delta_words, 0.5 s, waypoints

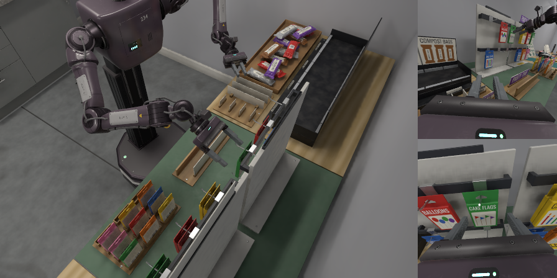R 70 819 539, 76 43 -50, -55 0 -84, 90. L 151 975 1095, 28 6 -96, -96 0 -28, 26. Base. Camera 1153, 0 81 59, 100 0 0

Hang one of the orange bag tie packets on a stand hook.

R left 182 down 77 away 4 tipaway 5 tipleft 8 L right 0 tipaway 0 B500500500
